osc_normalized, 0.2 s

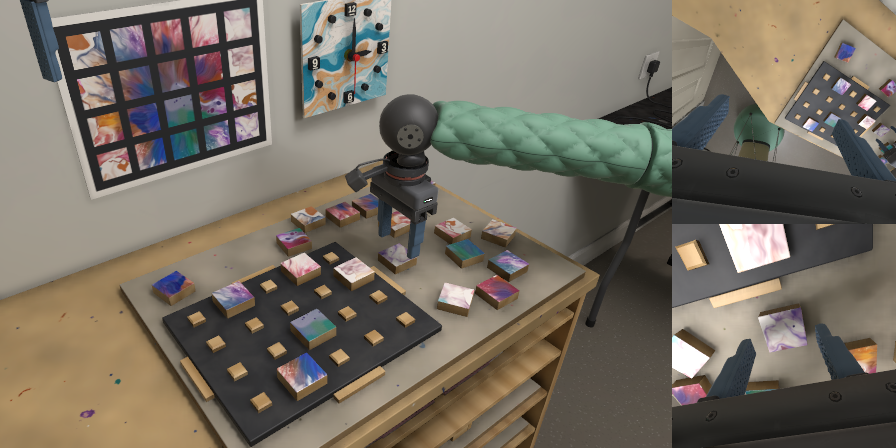R 685 -535 65, 0 0 -100, 94 -33 0, 64. L 872 -67 430, 0 0 -100, 0 -100 0, 110. Camera 334 146 611, 48 -68 -56, -81 -58 1

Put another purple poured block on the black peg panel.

[-0.003, -0.005, -0.092, -0.008, 0.012, -0.014, -0.17, -0.003, 0.000, 0.002, 0.000, 0.000, 0.001, -1.00]
